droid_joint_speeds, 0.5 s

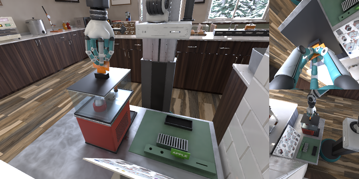R joints 11 24 112 -9 40 -5, 555 -115 410, 5 -11 -99, 100 1 5, 13, tips 0 -10 145, 10 -2 147, 9 14 147, -8 14 147, -10 -2 147. Torso joints 847. Base. Camera 976 197 576, -79 -32 -53, -35 93 -4

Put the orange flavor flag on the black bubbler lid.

[0.03, 0.03, -0.05, 0.09, 0.06, -0.10, 1.00, 0.000, 0.000, 0.000, 0.000, 0.000, 0.000, 0.000, 0.000, 0.000, 0.000, 0.000, 0.000, 0.000, 0.000, 0.000, 0.000, 0.000, 0.000, 0.000]
